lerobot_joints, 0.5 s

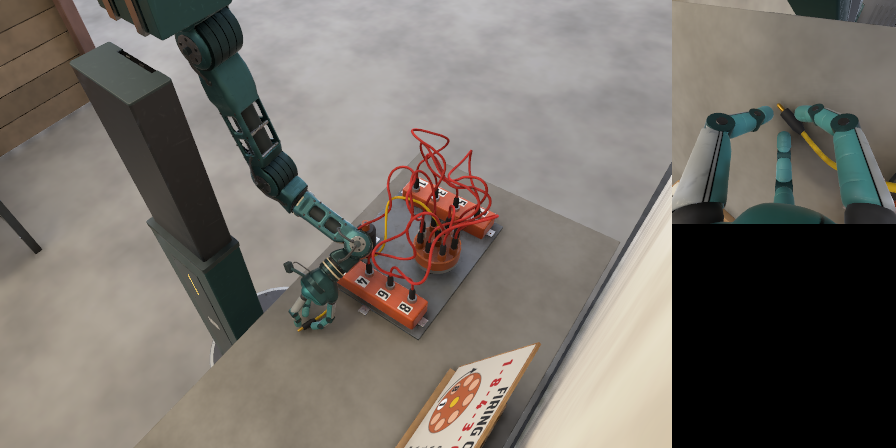R joints 83 10 61 -62 -100 -65, -47 -292 36, -46 10 -88, 86 -20 -47, 31, tips 0 -24 153, 21 12 153, -21 12 152. Torso joints 839. Base. Camera -409 -846 1180, 43 48 -77, 67 -73 -8
{"j1.pos": 83.1, "j2.pos": 10.4, "j3.pos": 60.8, "j4.pos": -62.4, "j5.pos": -100.2, "j6.pos": -64.7, "grip.pos": 21, "thumb_x.pos": 0.0, "thumb_y.pos": -23.6, "thumb_z.pos": 152.6, "index_x.pos": 20.7, "index_y.pos": 12.0, "index_z.pos": 152.7, "middle_x.pos": -20.6, "middle_y.pos": 11.9, "middle_z.pos": 152.3, "t1.pos": 839.5, "forward.pos": 0.0, "left.pos": 0.0, "turn_left.pos": 0.0}

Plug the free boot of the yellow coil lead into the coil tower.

{"j1.pos": 82.9, "j2.pos": 11.6, "j3.pos": 56.7, "j4.pos": -61.9, "j5.pos": -99.1, "j6.pos": -62.0, "grip.pos": 21, "thumb_x.pos": 0.0, "thumb_y.pos": -23.5, "thumb_z.pos": 152.6, "index_x.pos": 20.2, "index_y.pos": 12.2, "index_z.pos": 152.7, "middle_x.pos": -20.8, "middle_y.pos": 11.3, "middle_z.pos": 152.9, "t1.pos": 839.5, "forward.pos": 0.0, "left.pos": 0.0, "turn_left.pos": 0.0}
